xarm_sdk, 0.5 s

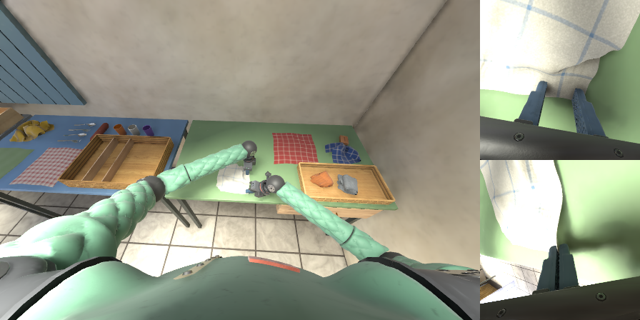R 556 -49 823, 20 59 -78, -4 -79 -61, 2. L 710 -49 813, 0 0 -100, 100 -5 0, 36. Base. Head 0 52. Camera 137 -2 1667, 61 0 -79, 0 -100 0
right.set_servo_cartesian([555.9, -48.6, 823.3, -141.9, -7.8, -8.8])
right.set_gripper_position(13)
left.set_servo_cartesian([709.9, -48.7, 813.3, -179.9, 0.0, 87.3])
left.set_gripper_position(275)
base.move(0.0, 0.0, 0.0)
head.move(0.0, 52.1)

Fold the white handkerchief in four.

right.set_servo_cartesian([556.0, -48.5, 823.6, -141.8, -7.8, -8.8])
right.set_gripper_position(0)
left.set_servo_cartesian([721.3, -47.8, 811.8, -179.7, 0.4, 87.3])
left.set_gripper_position(392)
base.move(-0.2, 0.2, 0.0)
head.move(0.2, 52.0)
